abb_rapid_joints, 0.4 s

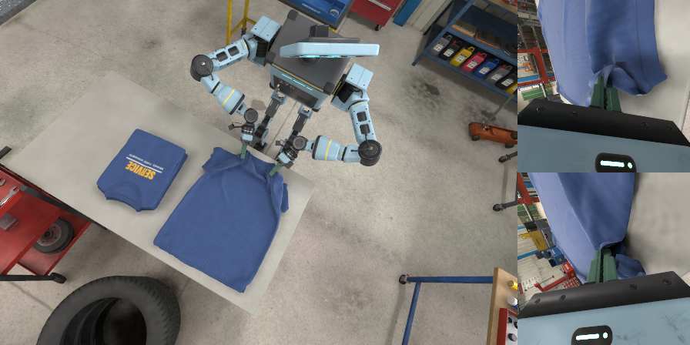R joints 118 32 -114 122 -158 64 -1, 534 -65 859, 72 26 -64, -57 -31 -76, 3. L joints 120 39 -117 124 -159 60 -2, 539 110 860, 73 -25 -64, -57 31 -76, 3. Torso joints 387. Base. Camera 1094 121 2043, -40 -5 -91, -47 87 15
T_ROB_R: MoveAbsJ [118.2,32.1,-113.8,121.7,-157.9,63.9,-0.6], vmax, fine, tool0;
T_ROB_R: g_MoveTo 2.7;
T_ROB_L: MoveAbsJ [120.5,39.4,-116.8,123.9,-159.3,59.6,-2.1], vmax, fine, tool0;
T_ROB_L: g_MoveTo 2.6;
Set_torso [386.6];
Set_base [0.0,0.0,0.0];

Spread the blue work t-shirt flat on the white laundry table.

T_ROB_R: MoveAbsJ [117.8,31.7,-114.6,121.4,-158.9,63.5,0.8], vmax, fine, tool0;
T_ROB_R: g_MoveTo 4.7;
T_ROB_L: MoveAbsJ [119.3,39.4,-116.8,123.6,-160.7,59.4,-1.4], vmax, fine, tool0;
T_ROB_L: g_MoveTo 0.5;
Set_torso [387.7];
